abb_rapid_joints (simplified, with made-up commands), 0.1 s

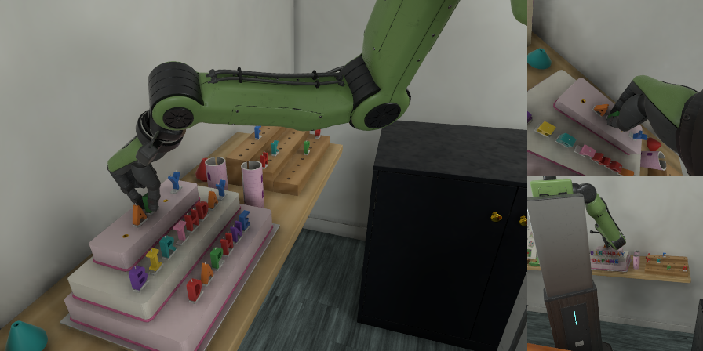R joints -3 30 107 -78 37, 444 -381 142, -9 -14 -99, 85 -53 0, 0, tips 15 35 125, 16 56 126, 6 45 65, -10 42 58. Torso joints 860. Base. Camera 333 184 478, -14 -87 -48, -98 18 -4
MoveAbsJ [-3.3,29.6,106.7,-77.7,37.3], v10, fine, tool0;
g_MoveTo 0.0;
Set_thumb [15.5,35.2,124.7];
Set_index [16.3,55.6,126.1];
Set_middle [6.5,44.7,64.9];
Set_ring [-10.1,42.1,57.7];
Set_torso [860.3];
Set_base [0.0,0.0,0.0];

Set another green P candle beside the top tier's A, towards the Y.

MoveAbsJ [-3.3,29.3,106.3,-77.3,37.2], v30, fine, tool0;
Set_thumb [16.7,43.4,122.5];
Set_index [17.1,47.4,123.6];
Set_middle [6.5,44.6,64.7];
Set_ring [-10.0,41.3,58.2];
